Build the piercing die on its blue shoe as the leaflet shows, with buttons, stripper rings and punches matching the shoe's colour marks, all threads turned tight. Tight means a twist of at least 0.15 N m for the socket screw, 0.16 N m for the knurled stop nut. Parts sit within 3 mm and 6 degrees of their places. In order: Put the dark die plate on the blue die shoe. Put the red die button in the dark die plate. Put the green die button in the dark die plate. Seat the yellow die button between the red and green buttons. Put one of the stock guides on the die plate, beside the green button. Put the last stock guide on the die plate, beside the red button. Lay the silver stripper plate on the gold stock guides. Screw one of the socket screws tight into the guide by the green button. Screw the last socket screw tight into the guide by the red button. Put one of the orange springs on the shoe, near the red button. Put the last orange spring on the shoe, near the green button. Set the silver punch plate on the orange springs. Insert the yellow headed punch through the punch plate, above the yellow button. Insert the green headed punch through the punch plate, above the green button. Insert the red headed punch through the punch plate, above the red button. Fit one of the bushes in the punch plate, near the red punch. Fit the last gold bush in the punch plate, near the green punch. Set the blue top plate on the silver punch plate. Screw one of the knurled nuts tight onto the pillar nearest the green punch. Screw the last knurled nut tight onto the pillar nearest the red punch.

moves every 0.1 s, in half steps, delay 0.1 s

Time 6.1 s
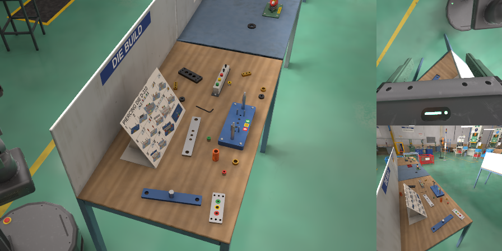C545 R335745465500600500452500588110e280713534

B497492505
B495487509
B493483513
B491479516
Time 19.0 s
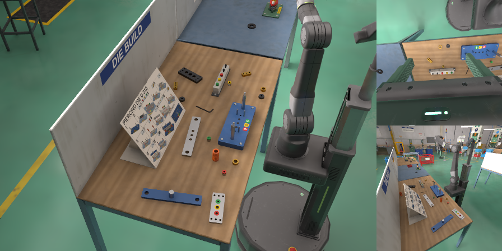C545 R633745673500600500467500406110e619713583

B510466499
B509472499
B507478500
B505484500
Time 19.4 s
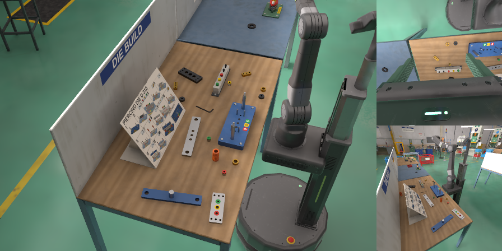C545 R634745689500600500467500406110e620713601

B503490500
hold
hold
hold
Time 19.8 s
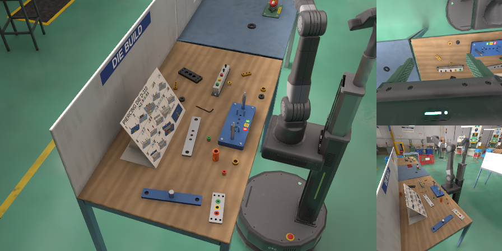C545 R634745691500600500467500406110e620713604

R480516503500502500466
R457536508500504500500
R437552510500504500500
R425560511500506500500
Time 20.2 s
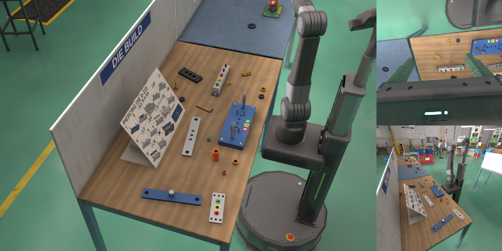C545 R627752693500600500465500406087e619713603

R420564512500506500500
R420566512502506501500
R420568512502506501500
R418566511500506500500
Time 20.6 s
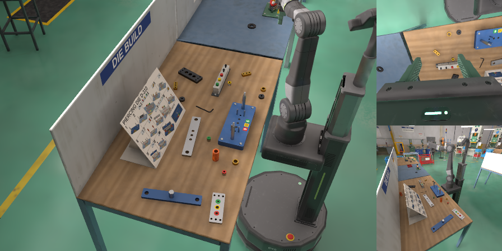C545 R611765696500600500461500408076e618713603

R417566513500506500500
R419568514502506501500
R420568512502506501500
R420566512499506502500
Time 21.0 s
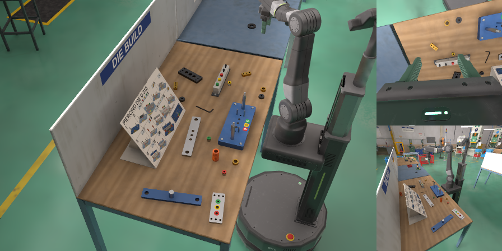C545 R591782699501600500456500410076e613714610

R420566512499508502500
R419566514502508501500
R420566512502506501500
R420568512500506500500
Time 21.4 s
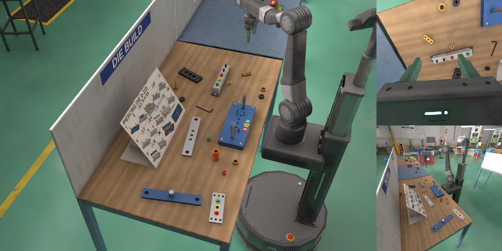C545 R576795702501600500451500413076e607716616

R420568512500506500500
R420566512501506503500
R421566513501506503500
R421566513502506501500
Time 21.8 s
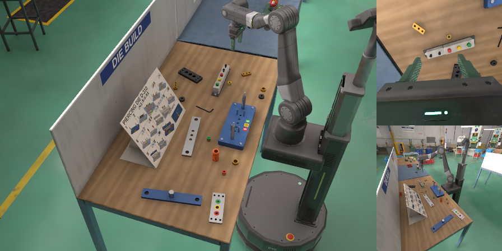C545 R558810705500600500447500415076e597720625

R420566512502506501500
R421566510500506500500
R422566511500506500500
R421566513501506503500
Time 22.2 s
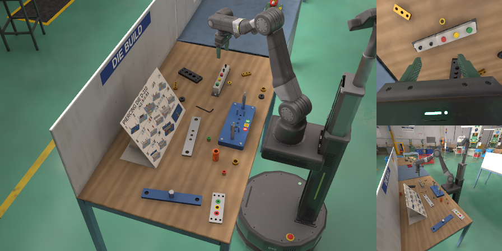C545 R540825709501600500443500418076e584728634

R421566513501506503500
R421566513502508501500
R421566510502508501500
R422564511502506501500
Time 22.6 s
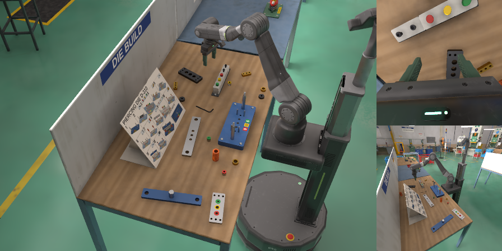C545 R520842712501600500438500421076e567742644

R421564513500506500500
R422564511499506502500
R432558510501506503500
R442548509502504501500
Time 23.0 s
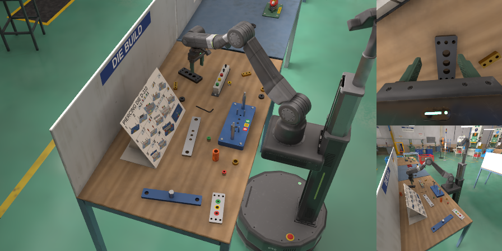C545 R505855715500600499435500424076e557753649

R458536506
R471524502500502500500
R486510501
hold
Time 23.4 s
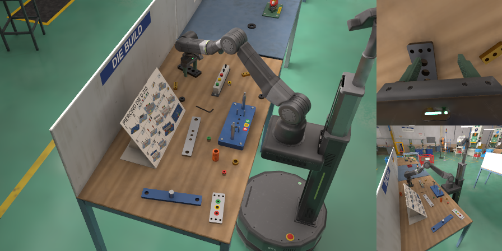C545 R496862717501600500434500425076e549765651

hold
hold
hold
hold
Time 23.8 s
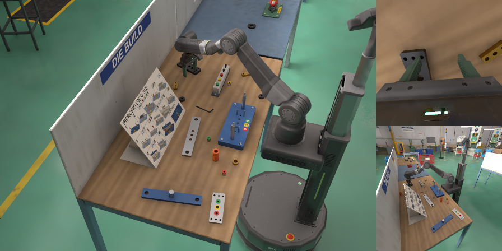C545 R496862717501600500434500425076e549765651

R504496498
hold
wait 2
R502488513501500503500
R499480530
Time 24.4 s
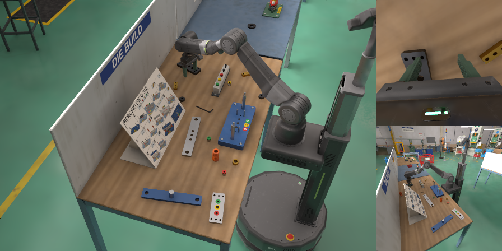C545 R496862717500600500434500425076e550764652

R499486550
R497500563500498500500
R497508563
R497510554502498501500
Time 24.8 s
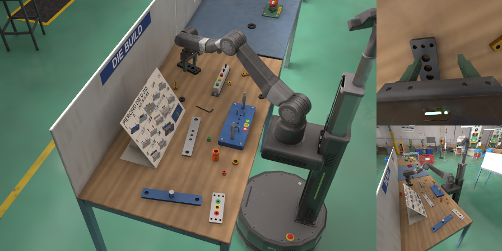C545 R496860727500600500434499425076e549771657

R499508538
R500508525
R500504512
hold
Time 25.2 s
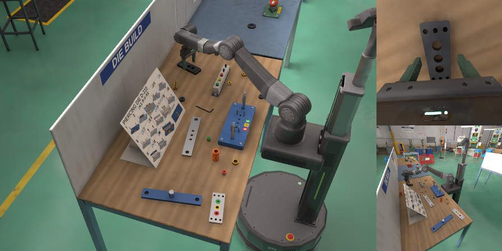C545 R495863736499600500435500424076e548782663

hold
hold
R499514497
R499528497
